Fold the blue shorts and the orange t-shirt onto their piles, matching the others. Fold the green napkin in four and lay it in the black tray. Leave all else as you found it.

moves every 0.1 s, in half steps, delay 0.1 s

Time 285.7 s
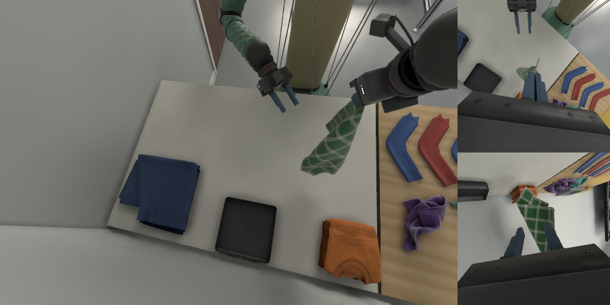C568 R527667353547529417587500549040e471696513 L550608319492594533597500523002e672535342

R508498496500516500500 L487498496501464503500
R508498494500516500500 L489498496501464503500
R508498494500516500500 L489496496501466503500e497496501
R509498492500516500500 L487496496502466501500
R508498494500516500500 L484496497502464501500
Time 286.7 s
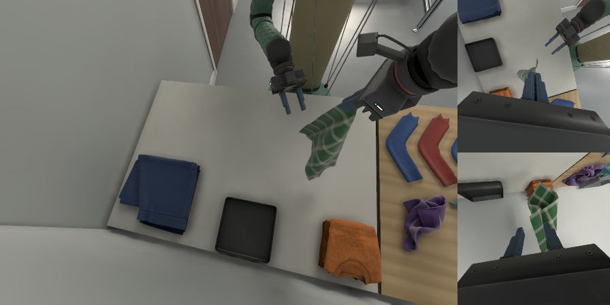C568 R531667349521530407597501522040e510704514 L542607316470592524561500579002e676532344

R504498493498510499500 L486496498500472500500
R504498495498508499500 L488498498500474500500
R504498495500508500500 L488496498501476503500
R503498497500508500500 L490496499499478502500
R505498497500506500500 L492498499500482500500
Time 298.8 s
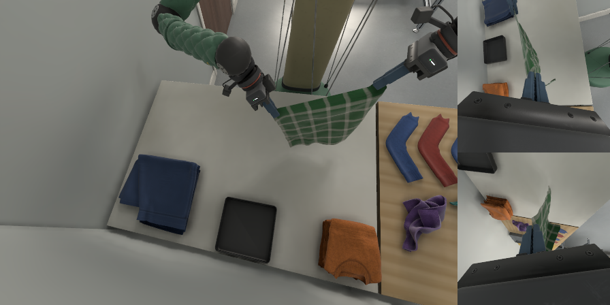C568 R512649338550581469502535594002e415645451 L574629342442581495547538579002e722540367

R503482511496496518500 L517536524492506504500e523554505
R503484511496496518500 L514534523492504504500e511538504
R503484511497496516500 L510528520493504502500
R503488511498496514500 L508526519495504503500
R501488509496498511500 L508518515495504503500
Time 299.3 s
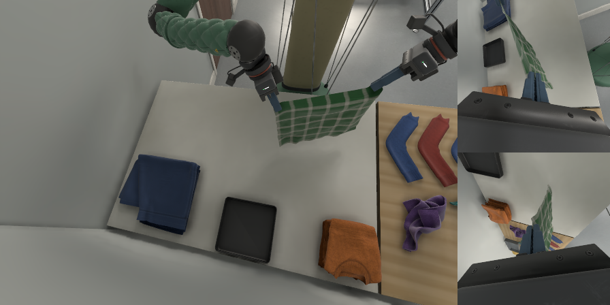C568 R514646340537587469492537593002e414641446 L578639348438578492549546574002e729552369

R502490507497498510500 L506516513
R502492507 L505512512497502501500
R500494506499498504500 L504508508
L503504505
R497496501499500502500
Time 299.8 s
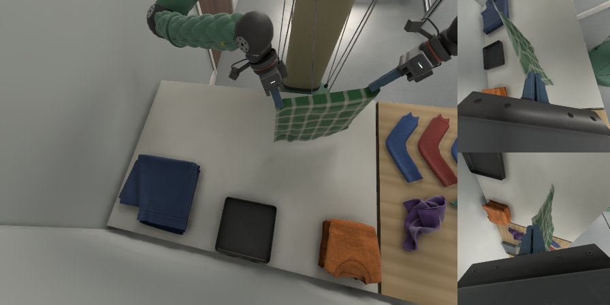C568 R515644342531589468487537592002e414640443 L579643351436576492550549572002e731556371

R497496501
hold
hold
hold
hold
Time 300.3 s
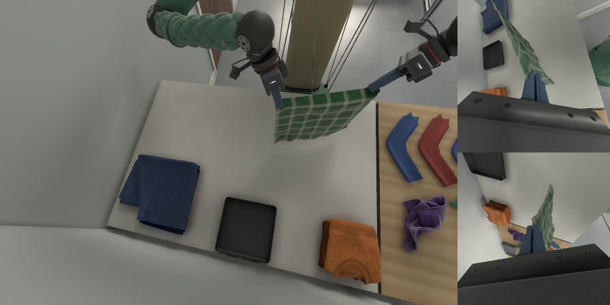C568 R515644342530590468487537592002e414640443 L579644351436576492550549572002e731556371

hold
hold
hold
hold
hold
R499500497 L501500498
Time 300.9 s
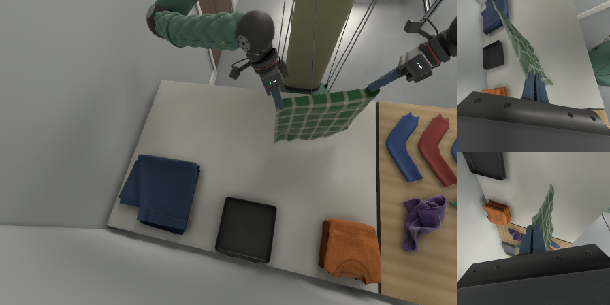C568 R515644342530590468487537592002e414640443 L579644351436576492550549572002e731556371

R500502494502500501500 L502504494e494512492
R499506489 L501508490500498500500e500522494
R500510485504500501500 L502510486e497526495
R504516482504500499500e516508478 L504516482502496501500
R505518478506500500500 L503518476
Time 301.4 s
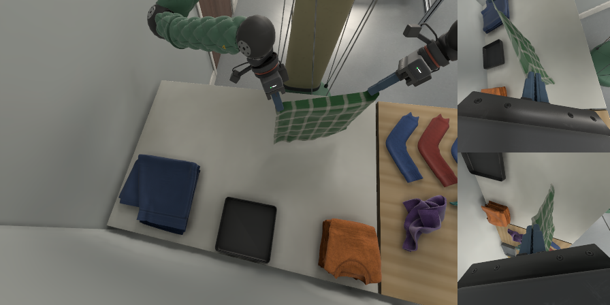C568 R515646339530590469487536592002e416640441 L579646349436576492549549572002e732560371

R502520473506500500500 L503518471502498501500
R503528471506500502500 L505524472502496501500
R503526470506500502500 L503524470
R505526470506500502500 L503526470
R505526470506500500500 L503528470502498501500
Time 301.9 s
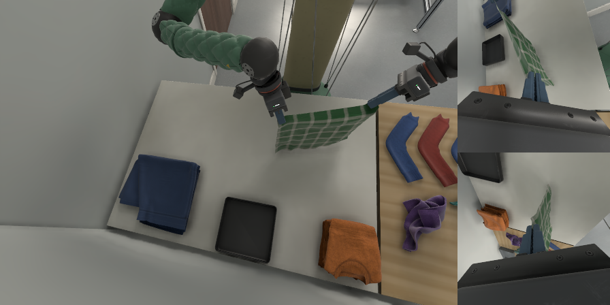C568 R516652332529592475486530594002e420641435 L580652341435575491547549574002e730563370

R503528470506500500500 L504528468
R501528471506500502500 L504526468502496501500
R503528471506500502500 L505528472e481506481
R503526471506500502500 L505528472
R503526471506500500500 L505528472500498500500
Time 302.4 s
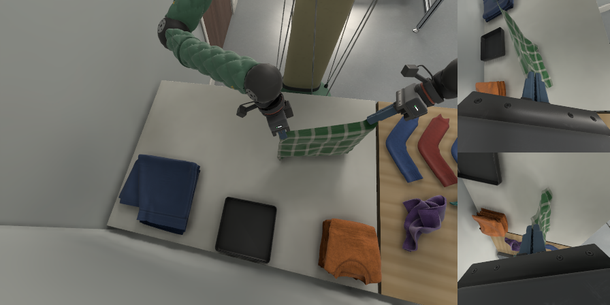C568 R517661323529594481486524596002e426643429 L581660332434575492545548576002e728566367

R503526471506500500500 L505528472
R503528471506500502500 L503526470502498501500
R503528471506502502500 L503528471502496501500
R503528471506502502500 L505528472502496501500
R501528469506500502500 L505528472502496501500
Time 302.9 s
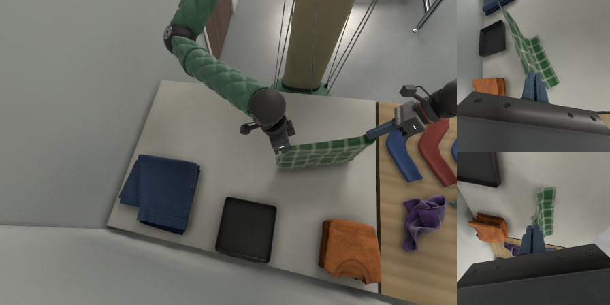C568 R519669315528595486486518597002e431645423 L583669324434574491543547577002e725569365

R501528469504500501500 L503528471e475516479
R501528471504500501500 L503528470503496499500e475516479
R503526471506500502500 L503528471503496499500
R503526471506500502500 L504528474503496499500
R503526470504500501500 L505526472502496501500
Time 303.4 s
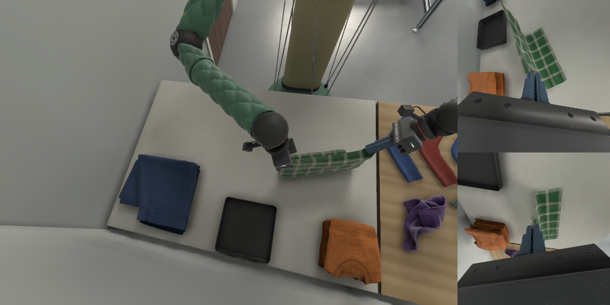C568 R520676307527596491486513598002e438646417 L584676316434574491541546579002e722573362

R503528471504500499500 L505526472502496501500
R503526471506500500500 L505528472503496499500
R501524471506500502500 L503526470503496499500
R501524469506500502500 L503524470504496499500
R502524467508500502500 L505524470504494499500
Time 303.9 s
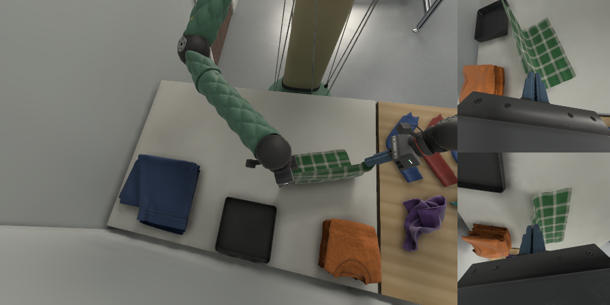C568 R521684298527596496486508599002e445646410 L585684307434574491538544581002e719580360

R504522468508500502500 L505522470502494501500
R503522470508500502500 L505524470504494501500
R503520470508500501500 L504522468504494499500e473534485
R501518471508500501500 L503518471e475526486
R500516475508500502500 L502514473503496499500e478528489
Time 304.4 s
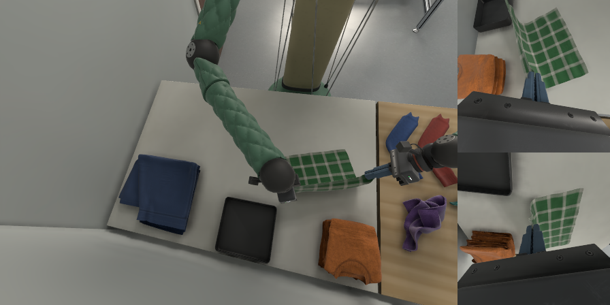C568 R522692288526596504486499599002e454645401 L586692297434574492534540585002e717587359

R502512482506502502500 L502512480e480534491
R500506485504500501500 L502508486502496501500e482528492
R499504489504500501500 L503504490
R501502492 L502502494
L501500498
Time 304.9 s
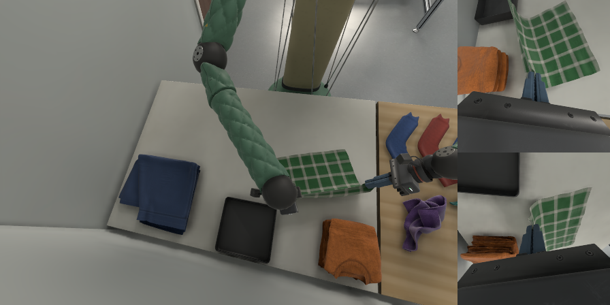C568 R523696283525596510486494599002e461643396 L587696292433574491532539587002e715590358

L500498500
hold
hold
hold
R498496506 L501496504
R498494508497500501500 L500494506499502497500
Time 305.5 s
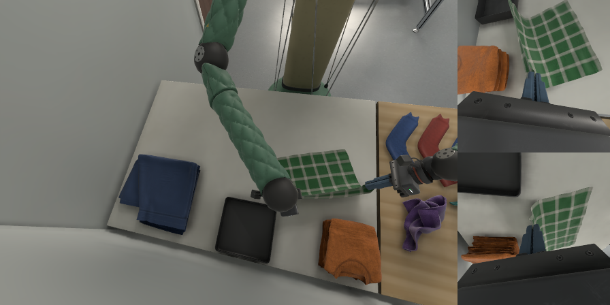C568 R523696282525596510486493599002e462642395 L587696291433574491531539587002e714591358

R496492511494502500500 L497492510496506499500
R497492516492502499500 L496492511494506498500
R496494520490502499500 L497492516494508500500
R497492522487502500500 L496490518492510499500
R496492526485502500500 L495492522492512499500
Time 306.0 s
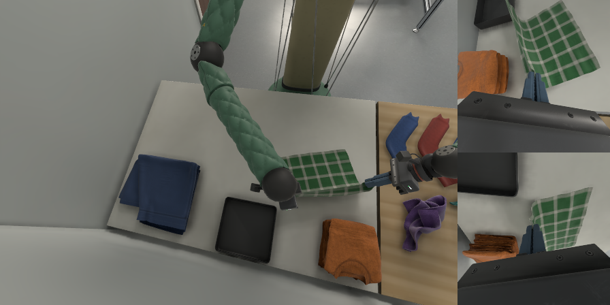C568 R523695285525597503488500599002e457645399 L587695293433574492536542583002e715591359

R497494529485502500500 L495492522490512499500
R494494532483502501500 L494494525490514499500
R495496534481502500500 L493496529488516498500
R495498536481502500500 L494498532487516500500
R497500537479502500500 L493498534485516500500
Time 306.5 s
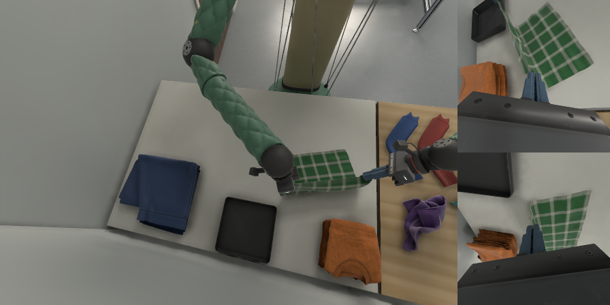C568 R522694293524596488490515598002e448649410 L586695299433574493547550573002e717592360

R496504539479502500500 L495502536485516500500
R494508540482500498500 L494506538485516500500e494512498
R496512539482500498500 L494512540485514500500
R494514538479502500500 L493512542487514500500
R494518538479502500500 L493514542487516500500
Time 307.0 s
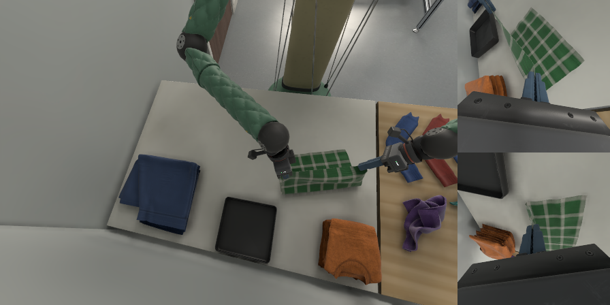C568 R521697302524593470491533594002e440654423 L585697308432573493556558559002e719592362

R494518538479500500500 L495518542485516500500
R497518537481500500500 L496518539485514500500
R495522534481502500500 L495518536485514500500
R495526534479502502500 L495522536485514500500
R495528534479502502500 L495526536485514500500
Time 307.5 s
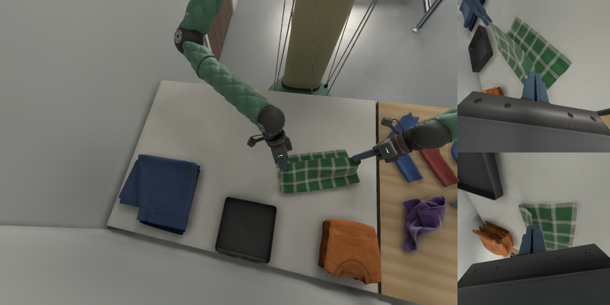C568 R520703312522586454492549587002e434659438 L584702318430572493563565543002e721595364

R495530534481502500500 L495530536485514500500e489522496
R496532532481502500500 L493530534485514500500e485520493
R495532528481504500500 L494528532485514500500
R497530524483504501500 L495528530488514498500
R498526520487502502500 L496526526490510499500
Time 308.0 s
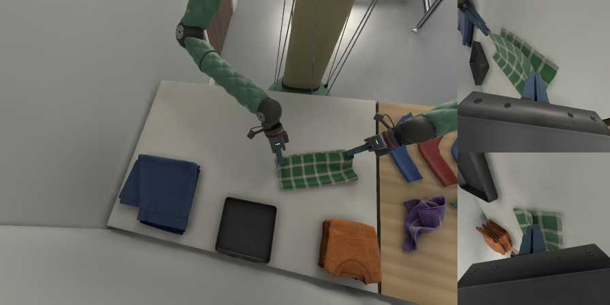C568 R519712319520577439493563577002e432666453 L583711326430571493567569526002e720599364

R498524518489502503500 L495524522490510499500
R498520514491502501500 L496522518492508499500
R498516512491502501500 L495518515494506498500
R499512510 L496512511494504498500
R499508508496502501500 L497508510496504499500
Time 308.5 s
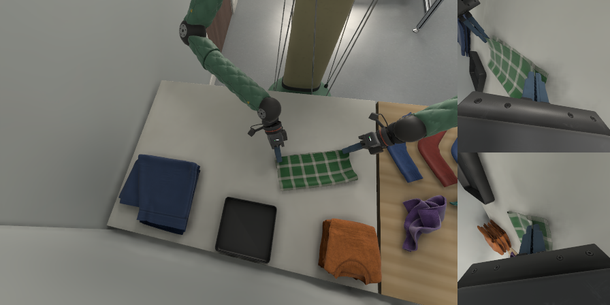C568 R519718323518571432493570571002e433670461 L582718330430571494569570516002e718603364

hold
L498498506498500499500
hold
hold
hold
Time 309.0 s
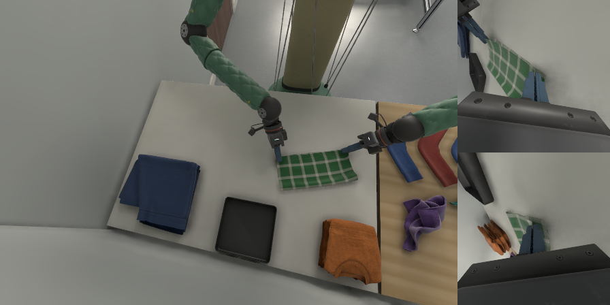C568 R519719323517570431493571570002e434671463 L583719331430571493570570514002e718604364

R497498501
hold
R496498501
R496498501
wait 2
R498498506 L496498505
R498498506500500500510 L496498507500500500510
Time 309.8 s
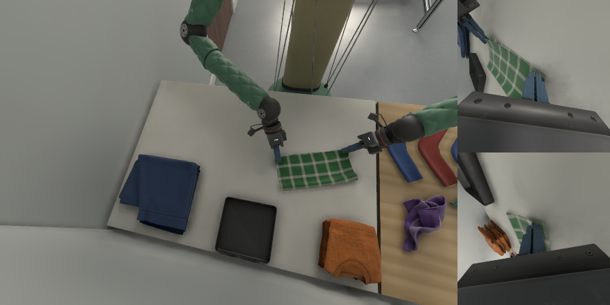C568 R519719323517570431493571570002e434671462 L583719331430571493570570514002e718604364

R499496502500500500507 L494496506500500500507
R501492498500500500509 L492492506500500500514
R501492498 L492490504
R499492497500500500510 L494490505500500500509
R499492502 L497492503
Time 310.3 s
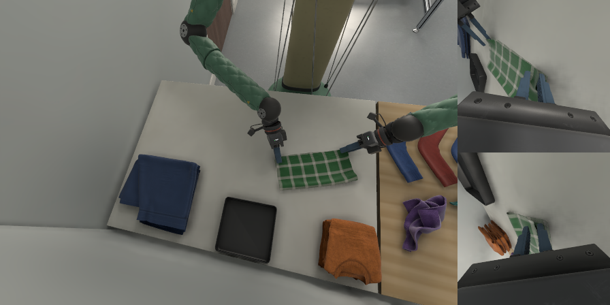C568 R519718323517571431493570571018e434671462 L582718331430571494570571514018e718604364

R500494506 L501494504
R497496516 L511494506498500499500
R497498522 L518496508e505496504
R497496530 L525496508e509492505
R495492534500500500504 L529492507499500497505
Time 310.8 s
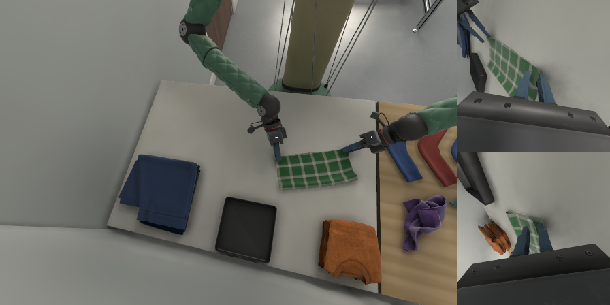C568 R519718326517571431493570571018e433670464 L585718331430571493570571513018e720603365

R495482536507504498500 L541482509496506492500
R494468538512508495507 L551470510490512486507
R495462534514512494500 L544466508489516482500
R498466527514512496508 L523468505489518482500
R502470520514514494500 L511472504490520484500
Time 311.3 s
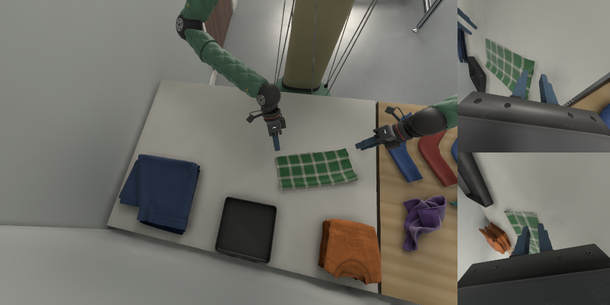C568 R517712334515575436499565576018e429668468 L595713332435576494576565504025e727596369

R501472515513516494500 L506472502490522486500
R501472515513516494500 L504470499490522484500e485470481
R501472515513514494500 L506472502490520484504e485470481
R504472514513514494500 L504472501492520487500
R506472514511516493504 L504474501492522487505
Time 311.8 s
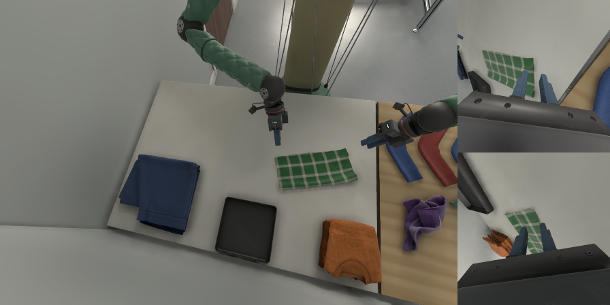C568 R518705338511582444514554583026e431669466 L598705332446584498583552482025e726588367

R506474513511516493500 L503474497490522484500
R507476511513516494505 L504476495490522484500
R508478509513516494500 L502476494490520484500
R510478509513516494500 L502476492490520484500
R512480508511516493500 L501478490490520486500
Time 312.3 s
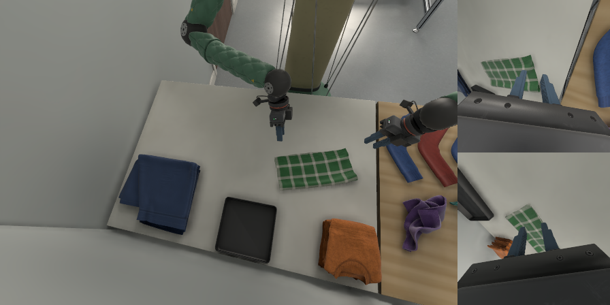C568 R521699341509587452530544585031e434671463 L599699330458591500584539461030e724582364

R513482506511514493500 L500480487492520487503e469476473
R515484505513514494500 L499482485492522485500e469478473
R516484503513516494503 L497480482490522484500e468482475
R518486502511516493500e534514473 L498482479490520486500e465480472
R518492504511514493500 L497488478492518487500
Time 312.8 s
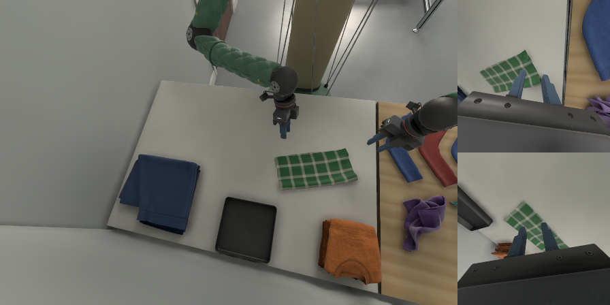C568 R524694341509591459543533584031e440673458 L600695326468595499579526444033e719575360

R511494504 L497490484494512492500
L497492495497504497500
R499498504500500500500 L501498504
hold
hold
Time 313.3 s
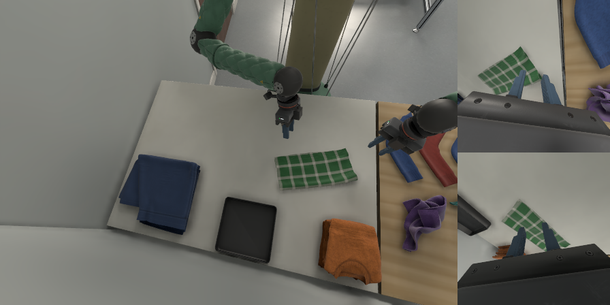C568 R527694342509593463549528582034e444676455 L599694322474596497575518436033e715572357

R499498502
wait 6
R499498504
hold
hold
R499496502
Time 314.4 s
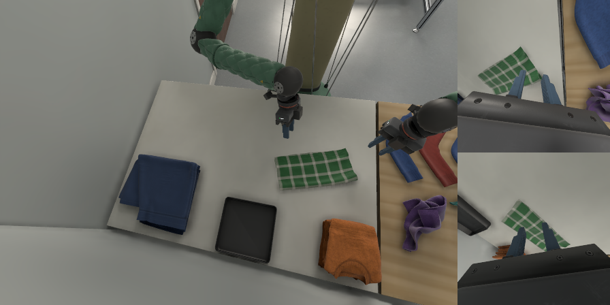C568 R527694342509593463549528582034e444676455 L599694322474596497575518436033e715572357

hold
R499498502500502500500 L496496501500502500500
R502498501 L492496499500506500500
R507498498501504498500 L484498497498512499500
R508498496501506498500 L478498495498516499500
R511498493503508499500 L473498492497520501500
R515498492503510499500 L468498490497524501500
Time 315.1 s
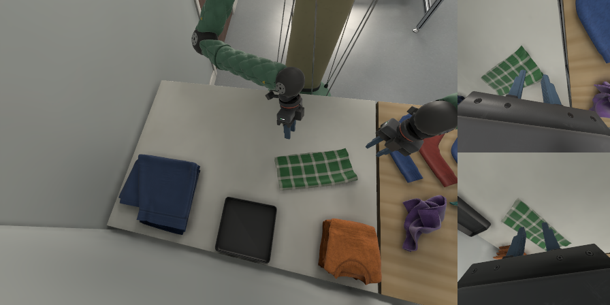C568 R528694341509593464552527581034e446677454 L597694321474596499570518431033e712573355

R518498491503512497500 L464498488497528501500
R518500491503514497500 L458498487497532501500
R520500490503514497500 L457498484496534501500e448510471
R520500490501514496500e536512480 L458500487496534501500e448508471
R518502489501514496500e536518480 L460500487496536501503e450512473
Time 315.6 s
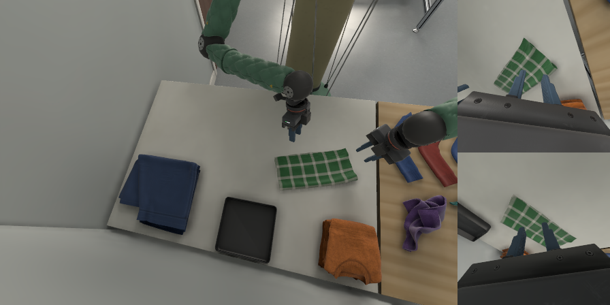C568 R533694338507594466561523576034e453680450 L587694317473596504549517414033e703574350

R518506491503514497500 L462504488497536501500e453522477
R518498489503514497500 L462498486497534503500
R517502493503514497500 L464504488496534501500
R515504492503514497500 L466504489496534501500
R517504493503514497500 L464504488496536501500
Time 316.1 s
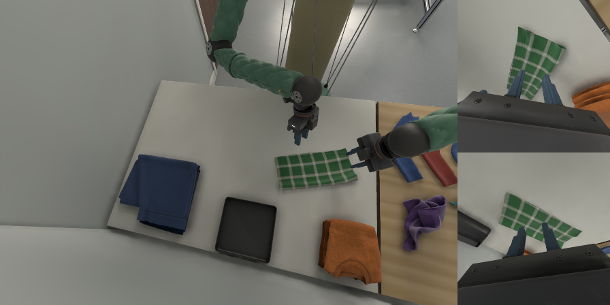C568 R538696335505594467571519568034e461684447 L577696313474596510518515403036e693576345

R515504492503514497500 L468506490497534501500e455526484
R515506492503514497500 L468504490497534501500e453522483
R513508492503514497500 L470504488495534503500e453520483
R514508494501512496500 L471508491495536503500
R514504494501514496500 L473504492496536501500
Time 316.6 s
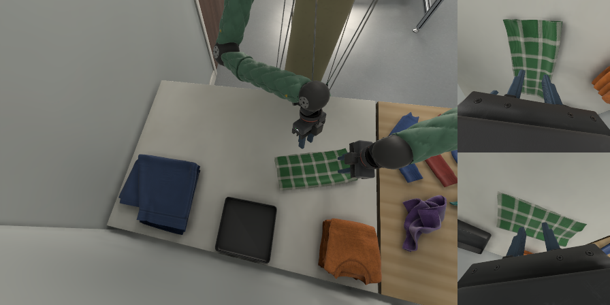C568 R543698332504595470580515558034e469687444 L569698310476596515486512402036e683580341

R512506495503514497500 L473506492496534501500
R510508495503514497500 L475508494496534501500
R510508495503514497500 L475510492497536501500
R509508497503514497500 L477508493497536501500e453520489
R509510497503514497500 L479508493496534501500e458520493
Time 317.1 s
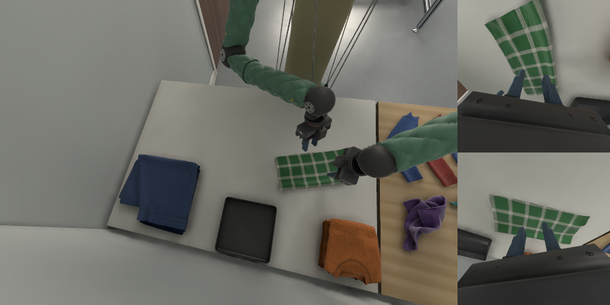C568 R546700330503596471586512549034e476689443 L563700307480596519458509410036e675585339

R509510497503514497500 L478508495496534501500e458522493
R509510497503514497500 L482510496496534501500e460526494
R509510499503514497500 L485510495496534501500e462524494
R507506498501514496500 L485508495497536503500e460522494
R505508497501514498503 L487510496497534501500e463524497
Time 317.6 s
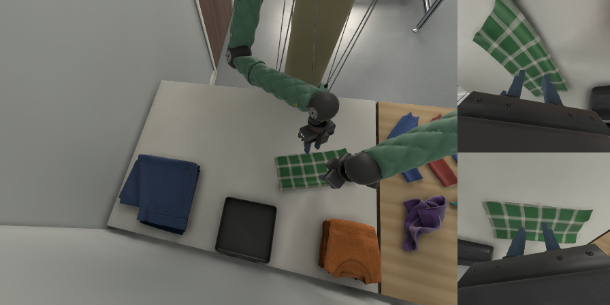C568 R549704328503597475593507536034e482691443 L557704305486597522429505430036e667588337

R505510497503514499500 L488510498496534501500e463524497
R504510499503514497500 L488510498496536501500e461520496
R504512501503514497500 L492512498496536501500
R502512501503514497500 L492510498496534501500
R502510501503514497500 L494510498496534501500
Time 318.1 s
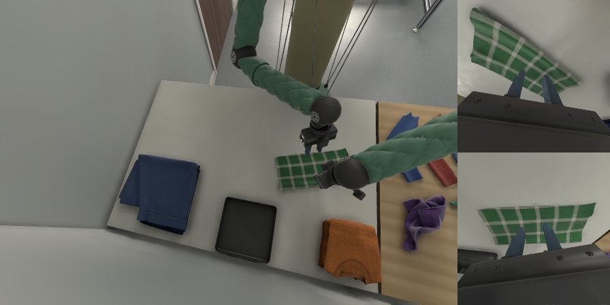C568 R550707327502597477597504524037e488692444 L554707304492597523410503456036e660591336

R501512503503514497500 L496510501497536501500
R501512503503514497500 L497512501497536501500
R499512502501510496500 L498512499497528501500e473516500
R499512502501508498500 L497512501497518501500
R499514502 L499514502497510501500
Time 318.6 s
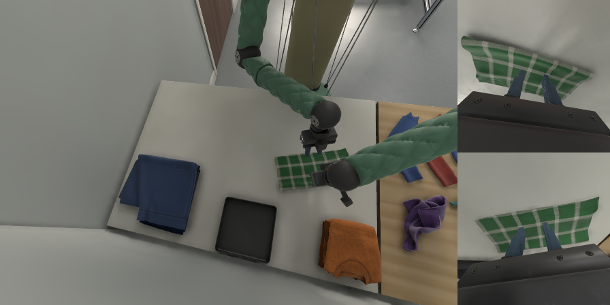C568 R551711327502598479599500513037e492694445 L554711303497598522401500485036e656594336

R499518502 L501520504
R499522502 L499522502
R499522502 L499520502
R499520502 L499520502
R499518504 L499518504
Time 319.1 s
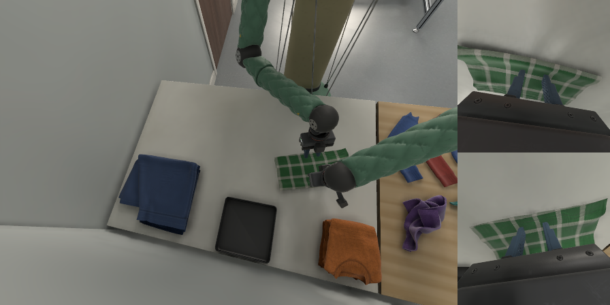C568 R551716327502598479599500511037e493695447 L553716303498598521401500490036e654597337

R499514502 L499514504
R499512502 L499510502
R499508502 L499508502
R499506502 L499506502
R499502502 L499504502e481510500
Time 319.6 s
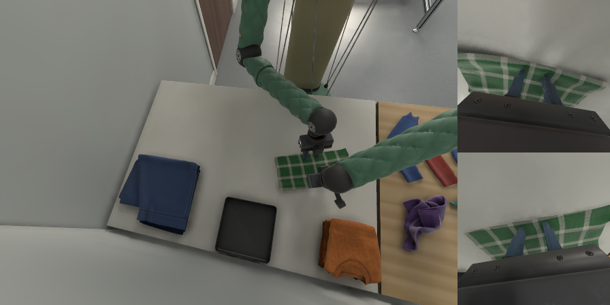C568 R551721327502598479599500511037e493695448 L554721303497598521401500490036e653601337

R499502502500500500497 L499504502
R497502501500500500496
R497502501500500500510
R499502502500500500497 L499504502500500500493
hold
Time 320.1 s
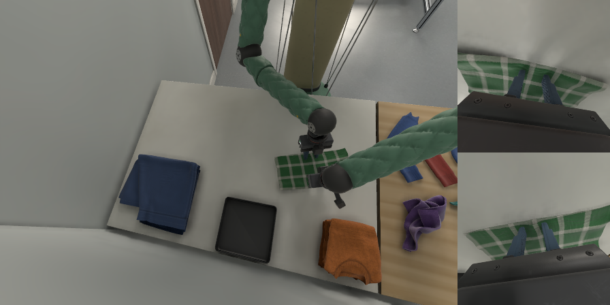C568 R551722327502598479599500511033e493695448 L554721303498598521401500490036e652600337

hold
hold
R497502501500500500494 L499504504500498500496
hold
R497502501500500500495 L501504504500500500493
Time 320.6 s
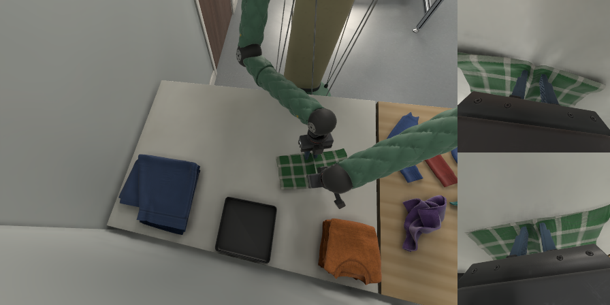C568 R551722327502598479599500511025e493695448 L553721303498598521401500490026e652600337

hold
R499502502500500500494 L501504504500500500495
hold
R499502502500500500496 L499504504500500500496
hold
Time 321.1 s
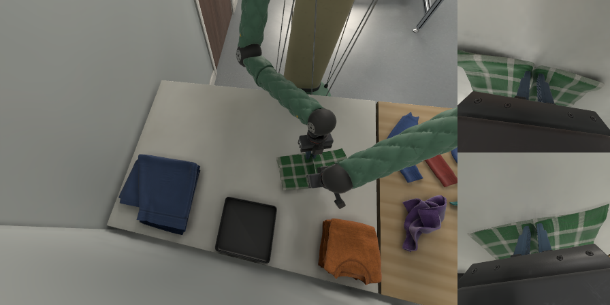C568 R551722327502598479599500511015e493695448 L553721303497598521401500490015e652600337

R499502502500500500497 L501504504500500500497
hold
R499502502500500500497 L501504504501500498497
hold
L499504504500500500500
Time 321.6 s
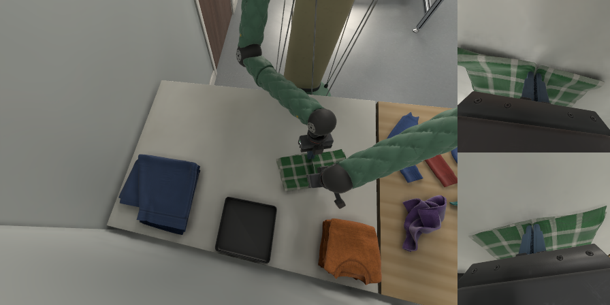C568 R551722327502598479599500511002e493695448 L553721303498598521401500490003e652600337

hold
hold
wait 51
R497502501500500500507 L499502504
R497502501500500500513
hold
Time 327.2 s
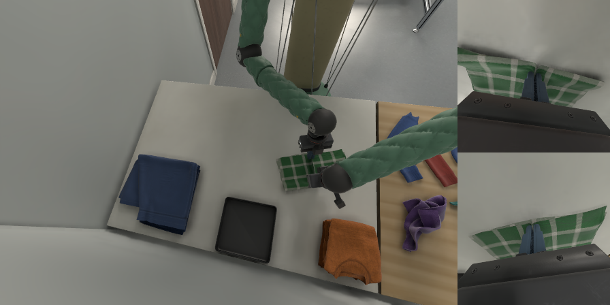C568 R551722327502598480599500511002e493695448 L553721303498598521401500490003e652600337

R499500502500500500507
hold
R499502502500500500508
hold
R499500504500500500506
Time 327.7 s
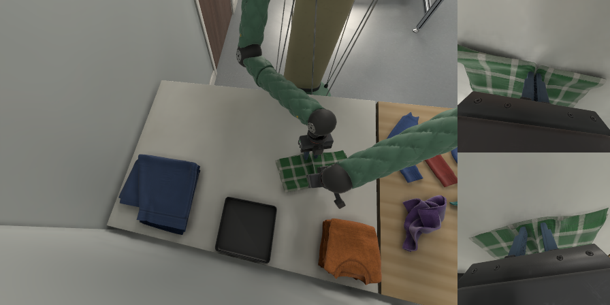C568 R551722327502598480599500511029e493695448 L553721303498598521401500490003e652600337

hold
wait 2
R499500502 L499500504
R499498502 L499500504502500501500
R499492502502500501503 L499498502504500501500
R499486502504500499500 L499494502506500500500
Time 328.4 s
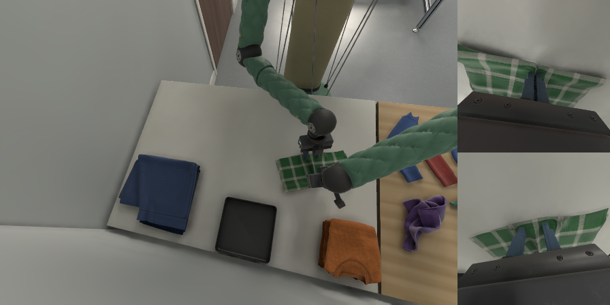C568 R551722327502598480599500511035e493695448 L553721303498598521401500490003e652600337

R499480502506500500503 L499490504508500501500
R499482502508500501500 L499488504510500501500
R499486502508500501504 L501488504512500502500
R499490502508500501500 L499488504512500502500
R500492500510500501504 L499490504512500502500
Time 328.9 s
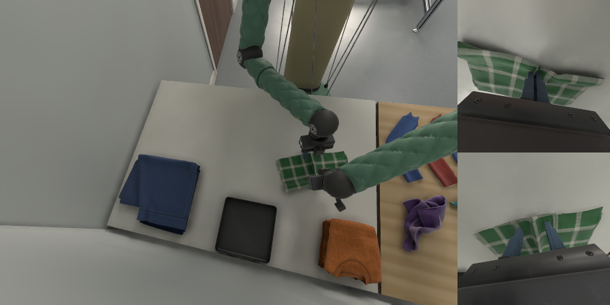C568 R551719327502599485599500511044e494694445 L553720303497596528401500490003e652602337

R499492497510500501500 L499490502512500502500
R499494496508500502504 L500492500512500502500
R499496496508500502500 L499492502512500502500
R501496498508500501503 L499494504513500500500
R501494496508500501500 L499494504511500499500
